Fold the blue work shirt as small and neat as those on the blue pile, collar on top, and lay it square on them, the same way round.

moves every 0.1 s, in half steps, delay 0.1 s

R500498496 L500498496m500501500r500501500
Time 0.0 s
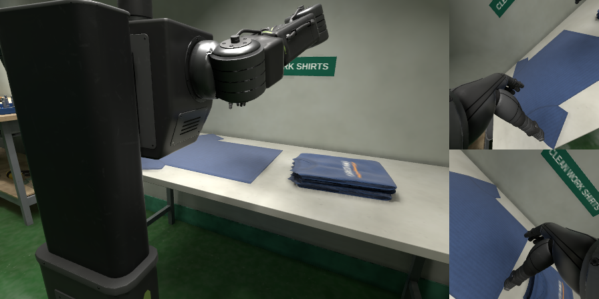C517 R508534502500600500538500593080t513490603i518589604m503590605r489590602l476588586e550475425 L421529498500600500462500407081t513510603i518411604m503410605r489410602l476412586e342495448

R503506494t500506501i500494501m500494500r500494500l500496502 L498506498t500494501i500506501m500506500r500506500l500504502
R505516488t500511501i500489501m500488500r500488500l500491504 L496516500t500489501i500511501m500512500r500512500l500509504
R508528485t500511501i500487501m500488500r500488500 L492528499t500488501i500513501m500512500r500512500
R510534481500502500500t500512500i500489500m500488500r500489500l500495503 L488538501500502500500t500488500i500511500m500512500r500512500l500505502
R512540477t500511500i500489500m500488500r500488500l501493502 L486544501t500488500i500511500m500512500r500512500l501507502
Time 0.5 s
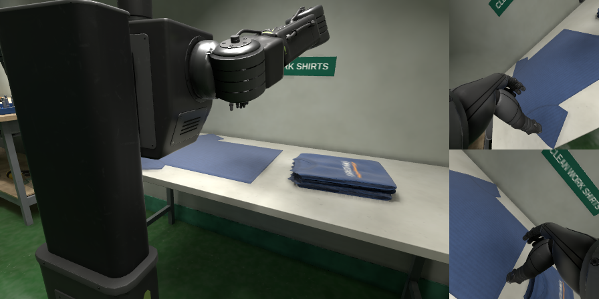C517 R509537501500600500538500593063t513501605i518576606m503578605r490578602l476580590e552476425 L420532499500600500462500407063t513499605i518424606m503423605r490423602l476420589e341497447

R513546473t500512500i500490500m500489500r500489500l501489502 L482550502t500489500i500510500m500511500r500511500l501511502
R515552471500502500500t500506500i500498500m500498500r500494500 L482554502502502500500t500490500i500504500m500503500r500505500
R515556469t501518497i500492499m500496499r500497500l500494500e515522495 L480560502t500499500i500501500m500502500l500504501
R515558469500502500500t500502500i500498500m500498500e515522495 L480564504t500498500i500503500m500502500r500501500l500503500
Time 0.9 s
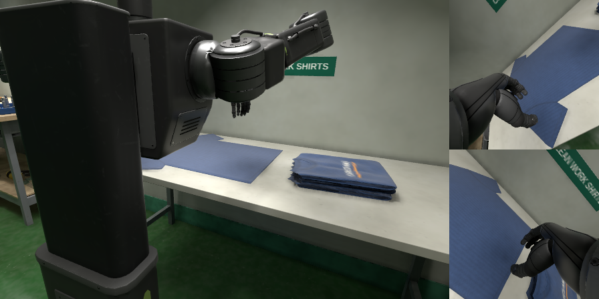C517 R511544497500600500539500592042t513513605i518567606m503568605r490566602l477569592e554480424 L417541499500600500461500408040t513486605i518434606m503433605r490434602l477431592e339502444

R517562468t500508499i500493499m500495500e515524495 L478566504500502500500t501487497i500510498m500506499
R517564468500502500500t500494501i500502500m500499500 L476570504t500499500i500501500m500501500l500501500e491514485
R517566466500502500500i500502500 L476570504500504500500i500498500e493508487
R517568466500504500500m500501500 L476572504e495504491
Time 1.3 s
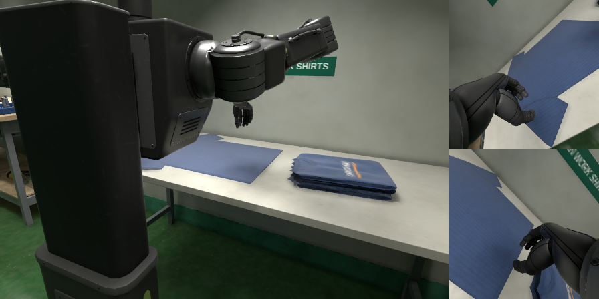C517 R513555492500600500540500592032t513518604i518563605m503564605r490565602l477567591e557484423 L413552501500600500460500408032t513481604i518438605m503436605r490435602l477433592e338505441

R518568464 L475572506l500501500
R518568464 L476572504500502500500
R517566466500502500500 L476570504500502500500t500501500
R517566466 L476570504
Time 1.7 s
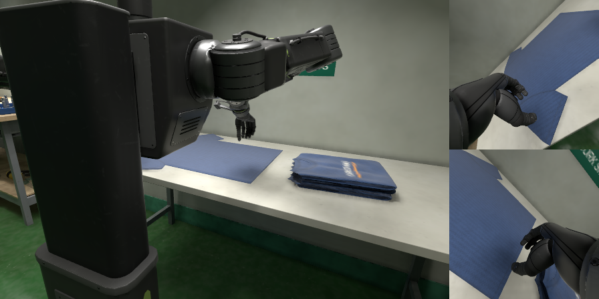C517 R516566487500600500541500591037t513515605i518564605m503565605r490565602l477567591e560490422 L409564502500600500459500409038t513485605i518436605m503435605r490435602l477433592e337506439

R515564467500502500500 L478566504502502500500
R515560469 L480564504502504500500
R515556471500504500500e509534495 L480560504
R515552471e506526497 L480556504
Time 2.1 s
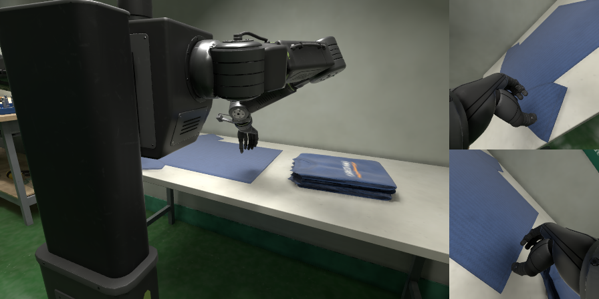C517 R518576482500600500542500591037t513515605i518564605m503565605r490565602l477567591e562496420 L405575503500600500457500410038t513486605i518436605m503435605r490435602l477434592e337506440

R512546475 L482550502
R510542477 L484544500500502500500e509500515
R510538479 L488540501
R508528483 L490528499
